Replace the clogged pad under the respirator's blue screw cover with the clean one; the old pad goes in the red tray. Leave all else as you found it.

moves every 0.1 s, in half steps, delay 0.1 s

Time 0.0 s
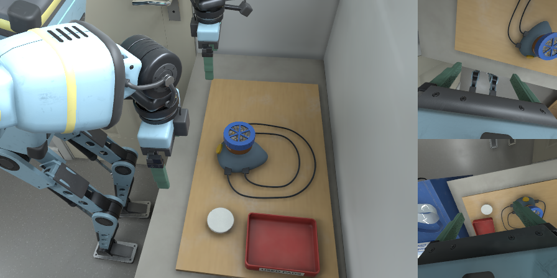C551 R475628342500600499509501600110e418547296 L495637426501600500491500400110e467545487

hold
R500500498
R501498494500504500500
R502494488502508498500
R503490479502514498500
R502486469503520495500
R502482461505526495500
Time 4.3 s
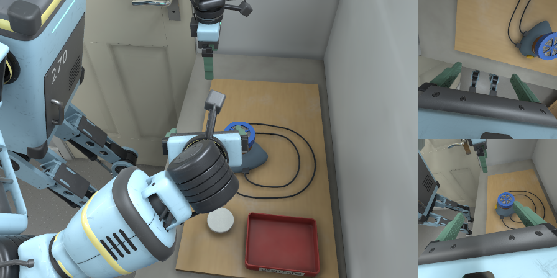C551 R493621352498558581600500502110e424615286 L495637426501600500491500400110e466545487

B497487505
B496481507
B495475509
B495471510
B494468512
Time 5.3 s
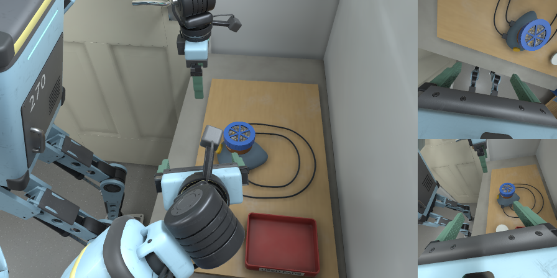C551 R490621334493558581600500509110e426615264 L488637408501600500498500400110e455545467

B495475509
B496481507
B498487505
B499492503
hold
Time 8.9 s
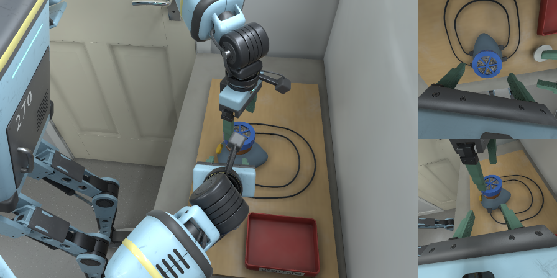C551 R503649354509561578599500489060e439613261 L511647381500600500448500415095e463572438

Re508460497
R500500502e508460499
Re508460501
Re509462503
R500500500e506464501
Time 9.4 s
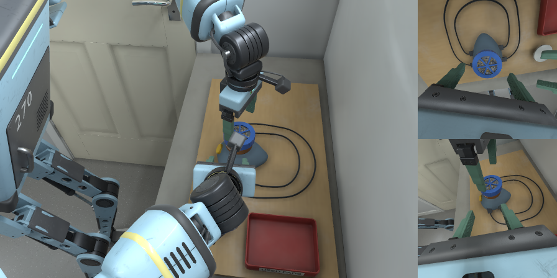C551 R503649354509561578599500489060e441602261 L511648381500600500448500415095e463572438

Re507468503
hold
R500498500
hold
hold
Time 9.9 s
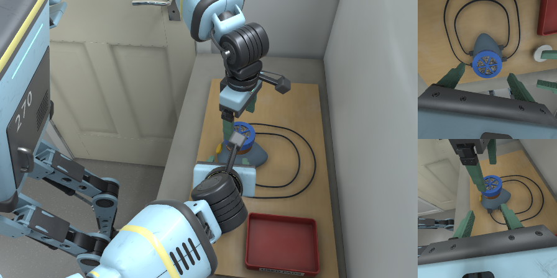C551 R503649354509562578599500489060e442596261 L511648381500600500448500415095e463572438

R501522504500502500478 L502514500500500500495
R499548508 L500528500e507524503
R500574514 L500540500
R501586518 L500542502
R501578518 L500534500
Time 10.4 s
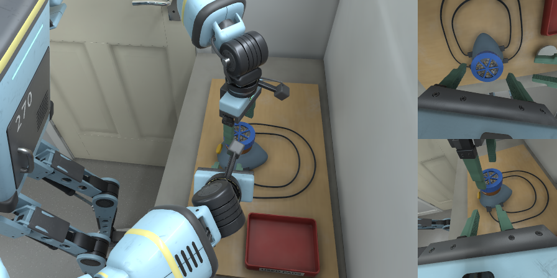C551 R503658356509562578599500488038e444601263 L511653381500600500448500415090e464577438

R501564518e513532522 L498526500
R501548522e514522524 L500514500
R502536526
R504528528
R502524524
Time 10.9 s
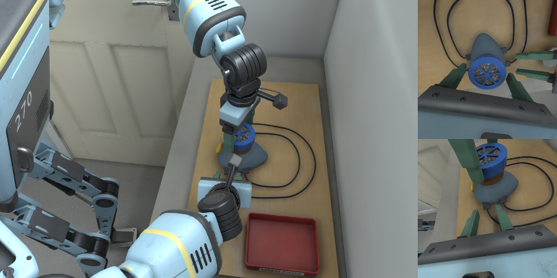C551 R503675363509561578599500488038e448611270 L511659382500600500448500415090e465580437

R502512516
hold
hold
hold
R500500498500500500462 L500500500500500500460
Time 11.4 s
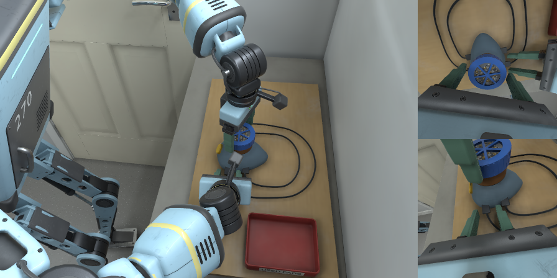C551 R503678366509561578599500488038e449612272 L511659382500600500448500415090e465580438

L500500500500500500460
L500500500500500500460
L500500500500500500490
L500500500500500500490
L500500500500500500490
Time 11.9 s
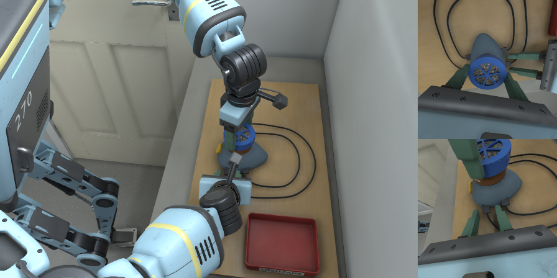C551 R503678365509561578599500488021e449612272 L511659382500600500448500415076e465580438

hold
hold
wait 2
L498500500500456500500
L498500500500410500500
L500500500500392500500
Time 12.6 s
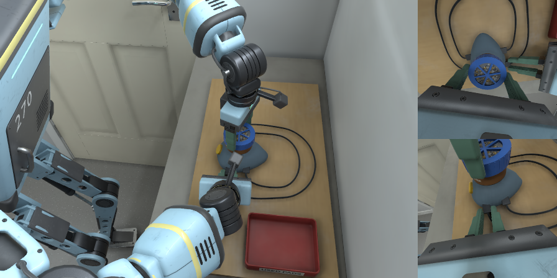C551 R503678365509562578599500489017e449612272 L511659382500600500468500405076e464579437

L502500500500392500500e496484488
L502500500500392500500
L500500500500394500500
L500500500500392500500
L500500500502392500500e492482485
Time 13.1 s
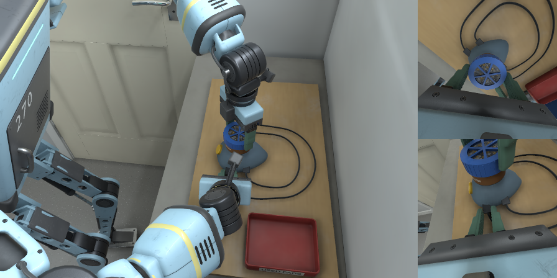C551 R503678365510562578599500488017e449612272 L511659382500600500555500417076e464576435

L500500500502394502500
L500500500500396502500
L500500500500394500500
L500500500500396500500
L500500500500398502500
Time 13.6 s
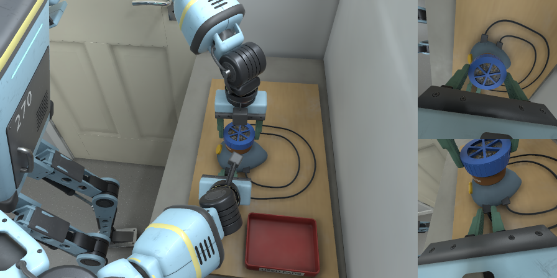C551 R503678365509561578599500488017e449612272 L511658382500600500599500512076e462571431

L500500500500398502500e501502496
L500500500500398502500e503506504
L500500500500400502500e503506504
L500500500500398502500e501504504
L500500498500398500500
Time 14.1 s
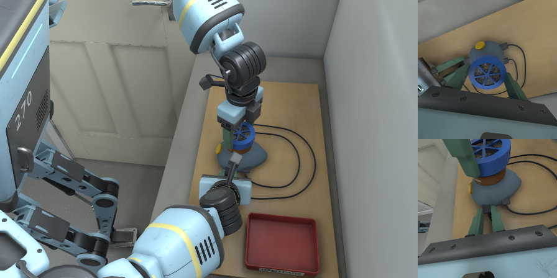C551 R503678365509561578599500488017e449612272 L511658382500600500548499588076e462571431

L500500498500398500500e500500500
L500500500500398500500
L500500500498398500500e503502504
L500500500500398500500
L500500500500398500500e503504504
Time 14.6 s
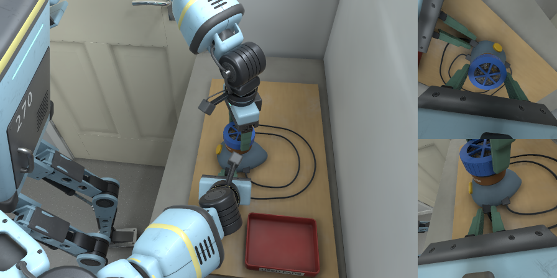C551 R503678365509562578599500488017e449612272 L511658382500600500455500589076e461570430

L500500500500398500500
L500500500498398500500e503502504
L500500500500398500500
L500500500500398500500
L500500500500396500500
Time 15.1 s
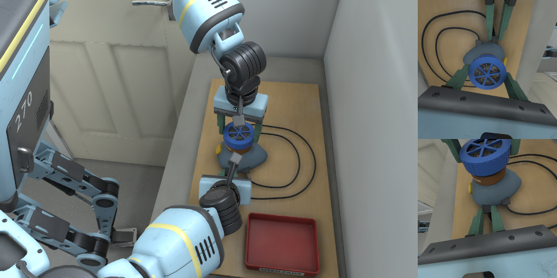C551 R503678365509562578599500488017e449612272 L511658382500600500403500524076e461570430

L500500500500408500500
L500500500500448500500
L500500500500482500500
hold
hold
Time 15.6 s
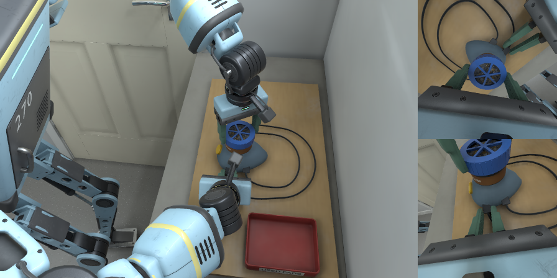C551 R503678365509561578599500488017e449612272 L511658382500600500408500462076e460568427

L500500500500502500512
hold
hold
hold
L500500500500512500500e505508509
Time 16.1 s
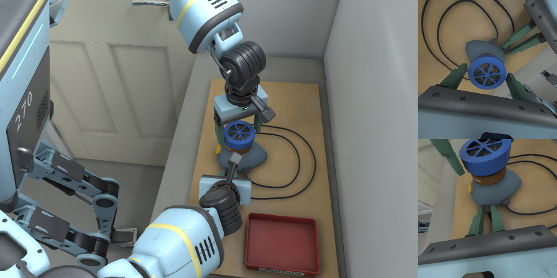C551 R503678365509562578599500488017e449612272 L511658382500600500407500462088e460568427

L500502500500550500500e515528534
L500502500500584500500e519540546
L502498502498596500500
R500500500 L500500500500598500500
L502498498500600500500
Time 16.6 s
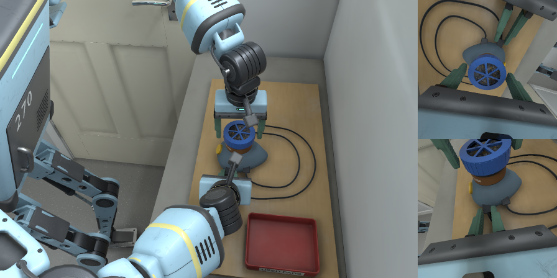C551 R503678366509561578599500488017e449612272 L511658382500600500401500514088e463574435

L500502500500600500500
L500500502500600500500
L500500500498600500500
L500500500498600500500
L500500500500598498500
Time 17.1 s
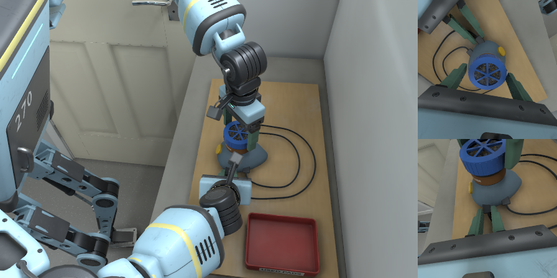C551 R503678365509562578599500488017e449612272 L511658382500600500462500593088e465579438

L500500498500600498500
L500500500500598500500
L500502500500598500500
L500500500500600500500
L500500500498600500500
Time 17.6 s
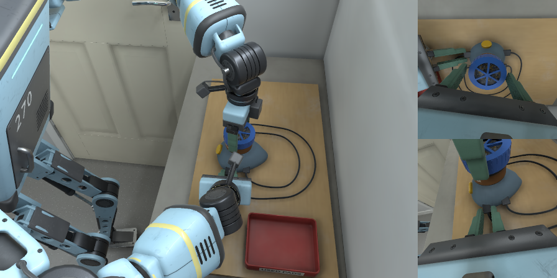C551 R503678365509562578599500488017e449612272 L511658382500600500544500590088e465582440

L500500500498600500500e501504504
L500500500500600500500
L500498500500600498500
L500502500500600500500
L500500500500600500500
